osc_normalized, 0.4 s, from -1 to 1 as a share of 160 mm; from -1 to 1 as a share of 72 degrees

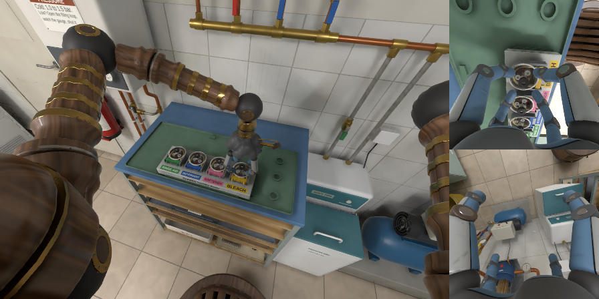R 517 -706 259, 0 0 -100, 84 54 0, 195, tips 0 -110 179, 109 0 179, 0 109 179, -109 0 179. L 566 102 98, 0 0 -100, -65 -76 0, 60, tips 0 40 179, 40 0 179, 0 -39 179, -39 0 179. Base. Camera 113 24 710, 63 21 -75, 32 -95 0

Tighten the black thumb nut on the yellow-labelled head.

[0.000, 0.000, 0.000, 0.000, 0.000, 0.000, -1.00, 0.000, 0.000, 0.000, 0.000, 0.000, 0.000, 0.000, 0.000, 0.000, 0.000, 0.000, 0.000, -0.064, 0.004, 0.430, 0.000, 0.000, 0.000, 0.39, 0.000, 0.000, 0.000, 0.000, 0.000, 0.000, 0.000, 0.000, 0.000, 0.000, 0.000, 0.000, 0.000, 0.000, 0.000]
